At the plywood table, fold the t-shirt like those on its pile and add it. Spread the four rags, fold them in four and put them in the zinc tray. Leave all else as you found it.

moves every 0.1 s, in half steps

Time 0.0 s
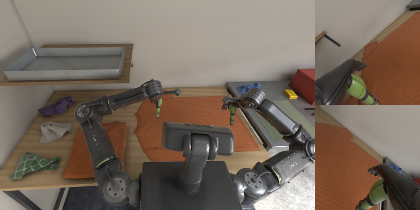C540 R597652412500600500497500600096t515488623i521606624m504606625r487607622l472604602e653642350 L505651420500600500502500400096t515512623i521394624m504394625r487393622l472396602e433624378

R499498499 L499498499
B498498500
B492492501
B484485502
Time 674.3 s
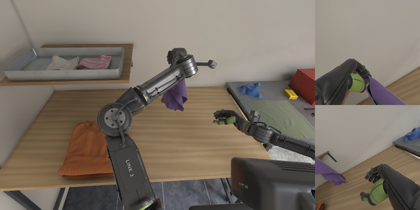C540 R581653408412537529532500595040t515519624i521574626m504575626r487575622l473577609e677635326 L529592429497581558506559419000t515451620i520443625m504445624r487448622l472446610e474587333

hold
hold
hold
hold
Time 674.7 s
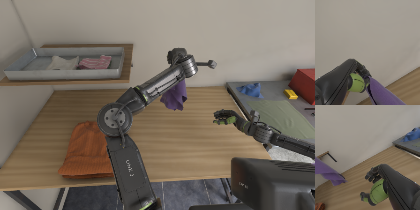C540 R581653408412537529532500595040t515519624i521574626m504575626r487575622l473577609e677635326 L529592429497581558506559419000t515451620i520443625m504445624r487448622l472446610e474587333

hold
hold
hold
hold
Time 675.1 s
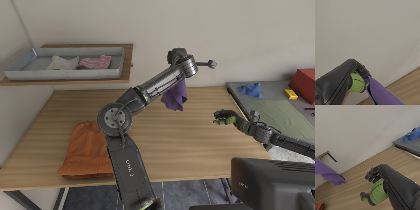C540 R581653408412537529532500595040t515519624i521574626m504575626r487575622l473577609e677635326 L529592429497581558506559419000t515451620i520443625m504445624r487448622l472446610e474587333

hold
hold
hold
hold
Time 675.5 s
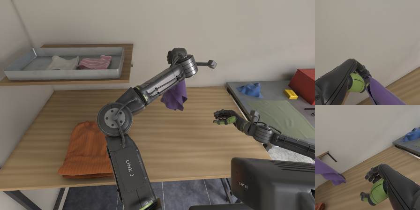C540 R581653408412537529532500595040t515519624i521574626m504575626r487575622l473577609e677635326 L529592429497581558506559419000t515451620i520443625m504445624r487448622l472446610e474587333

hold
hold
hold
hold
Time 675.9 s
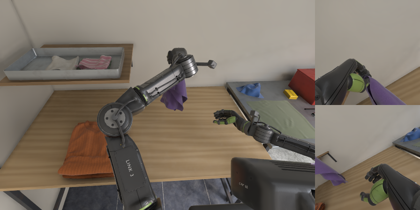C540 R581653408412537529532500595040t515519624i521574626m504575626r487575622l473577609e677635326 L529592429497581558506559419000t515451620i520443625m504445624r487448622l472446610e474587333

hold
hold
hold
hold
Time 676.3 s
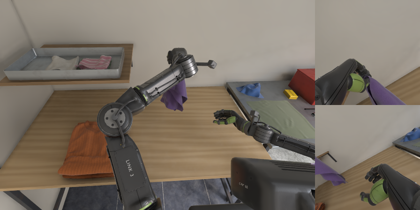C540 R581653408412537529532500595040t515519624i521574626m504575626r487575622l473577609e677635326 L529592429497581558506559419000t515451620i520443625m504445624r487448622l472446610e474587333

R490500505m500499500
R479504511502500504500t500502500i500499500r500499500l500499500
R467506519502500507500t500501500
R459510525502500507500t500501500m500499500r500498500l500498500
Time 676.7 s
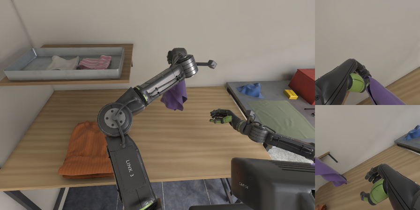C540 R576654411411534530532500595038t515520624i521573626m504574626r487574622l473576609e674637329 L529592429496581558506559419000t515451620i520443625m504445624r487448622l472446610e474587333

R456508528503500508500t500501500i500499500m500499500e467522535
R456510528503500508500i500499500r500498500l500498500
R456510528503500508500t500505499i500496499m500498499
R456508528503500511500t500501500i500499500m500499500r500498500
